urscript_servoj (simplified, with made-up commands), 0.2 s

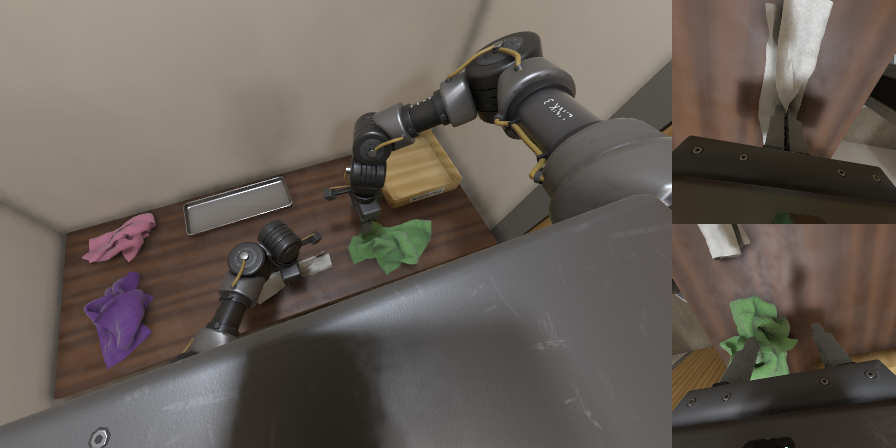R joints 74 27 -118 94 -55 -17 66, 456 -218 101, 0 1 -100, 100 -1 0, 70. L joints 11 -7 -32 77 -34 -90 155, 395 5 27, 0 0 -100, -100 2 0, 3. Torso joints 944. Base. Camera 110 -22 820, 43 -16 -89, -34 -94 0
right: servoj([1.2916, 0.4648, -2.0598, 1.6367, -0.9623, -0.2881, 1.1532])
right: rq_move(93)
left: servoj([0.1946, -0.1181, -0.5532, 1.3377, -0.5872, -1.5664, 2.7073])
left: rq_move(249)
set_torso([0.944])
set_base([0.000, 0.000, 0.0000])

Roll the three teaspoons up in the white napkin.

right: servoj([1.2912, 0.4644, -2.0600, 1.6357, -0.9621, -0.2876, 1.1526])
left: servoj([0.2190, -0.1217, -0.5291, 1.3061, -0.7451, -1.5563, 2.8421])
left: rq_move(247)
